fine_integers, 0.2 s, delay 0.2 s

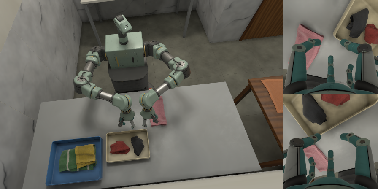R 568 -12 951, 19 1 -98, -85 -50 -17, 59, tips 0 -38 147, 33 18 146, -32 19 147. L 569 115 949, 20 -2 -98, 85 -50 18, 60, tips 0 38 147, 32 -19 147, -33 -19 147. Base. Camera 947 96 2029, -48 -1 -88, 9 99 -5
56831,-1223,95125,-26235,15061,-2433,5900,0,-3766,14661,3279,1850,14647,-3224,1854,14663,56917,11514,94878,26163,15079,2457,5960,0,3795,14681,3233,-1913,14703,-3276,-1902,14684,0,0,0

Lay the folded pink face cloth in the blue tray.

50756,6350,93216,-26681,15365,-1231,5875,0,-3763,14660,3304,1852,14647,-3236,1855,14657,50831,18881,93060,26635,15374,1052,5992,0,3808,14680,3246,-1933,14701,-3290,-1922,14683,4,-25,0
